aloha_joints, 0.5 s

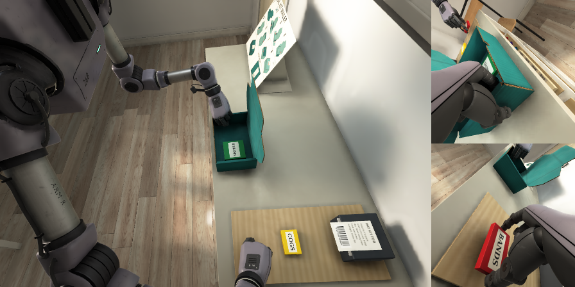R joints 7 43 61 -91 74 59, 456 -434 849, 31 0 -95, 13 99 4, 54, tips 14 0 124, 25 93 126, 5 44 69, -11 40 61, -27 38 56. L joints -4 4 101 -144 77 83, 408 108 830, 35 10 -93, -4 99 9, 4, tips 14 -38 124, 21 -57 124, 5 -57 124, -12 -44 55, -28 -40 50. Torso joints 673. Base. Camera 389 -488 1559, -3 55 -83, 100 -6 -8
[-0.078, 0.071, 1.758, -2.515, 1.352, 1.455, 0.04, 0.014, -0.038, 0.124, 0.021, -0.057, 0.124, 0.005, -0.057, 0.124, -0.012, -0.044, 0.055, -0.028, -0.040, 0.050, 0.124, 0.748, 1.061, -1.594, 1.291, 1.035, 0.56, 0.014, 0.000, 0.124, 0.025, 0.093, 0.126, 0.005, 0.044, 0.069, -0.011, 0.040, 0.061, -0.027, 0.038, 0.056, 0.673, 0.000, 0.000, 0.000]

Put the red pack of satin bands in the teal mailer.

[-0.081, 0.076, 1.734, -2.511, 1.340, 1.447, 0.00, 0.018, -0.063, 0.113, 0.020, -0.048, 0.121, 0.005, -0.045, 0.120, -0.012, -0.043, 0.055, -0.028, -0.040, 0.050, 0.071, 0.697, 1.450, -1.732, 1.284, 1.400, 0.41, 0.016, 0.014, 0.125, 0.024, 0.080, 0.127, 0.005, 0.044, 0.064, -0.011, 0.041, 0.057, -0.027, 0.039, 0.052, 0.672, 0.000, 0.000, 0.000]
